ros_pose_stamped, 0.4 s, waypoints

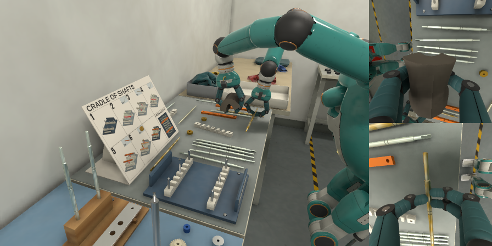R 443 -119 68, 13 1 -99, -99 5 -12, 2, tips 0 -13 128, 12 6 130, -12 7 130. L 514 145 192, -23 1 -97, 97 0 -23, 26, tips 0 23 146, 12 -20 147, -12 -20 147. Base. Camera 356 1034 554, 34 -84 -43, -93 -38 1
right_pose: {position: {x: 0.4431, y: -0.1191, z: 0.0677}, orientation: {x: -0.687, y: 0.724, z: -0.040, w: 0.048}}
right_gripper: {position: 0.0023}
right_thumb: {thumb_x: 0.0000, thumb_y: -0.0128, thumb_z: 0.1285}
right_index: {index_x: 0.0115, index_y: 0.0065, index_z: 0.1296}
right_middle: {middle_x: -0.0115, middle_y: 0.0066, middle_z: 0.1301}
left_pose: {position: {x: 0.5139, y: 0.1445, z: 0.1916}, orientation: {x: -0.703, y: -0.702, z: 0.079, w: 0.083}}
left_gripper: {position: 0.0258}
left_thumb: {thumb_x: 0.0000, thumb_y: 0.0231, thumb_z: 0.1460}
left_index: {index_x: 0.0115, index_y: -0.0202, index_z: 0.1468}
left_middle: {middle_x: -0.0115, middle_y: -0.0195, middle_z: 0.1470}
base: {forward: 0.0000, left: 0.0000, turn_left: 0.000}

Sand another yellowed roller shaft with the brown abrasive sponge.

right_pose: {position: {x: 0.4849, y: -0.1044, z: 0.1220}, orientation: {x: -0.684, y: 0.669, z: -0.185, w: 0.225}}
right_gripper: {position: 0.0000}
right_thumb: {thumb_x: 0.0000, thumb_y: 0.0036, thumb_z: 0.1170}
right_index: {index_x: 0.0115, index_y: -0.0086, index_z: 0.1206}
right_middle: {middle_x: -0.0115, middle_y: -0.0085, middle_z: 0.1196}
left_pose: {position: {x: 0.4917, y: 0.0772, z: 0.1761}, orientation: {x: -0.693, y: -0.692, z: 0.140, w: 0.145}}
left_gripper: {position: 0.0105}
left_thumb: {thumb_x: 0.0000, thumb_y: 0.0196, thumb_z: 0.1449}
left_index: {index_x: 0.0115, index_y: -0.0181, index_z: 0.1462}
left_middle: {middle_x: -0.0115, middle_y: -0.0178, middle_z: 0.1466}
base: {forward: 0.0002, left: -0.0002, turn_left: 0.000}
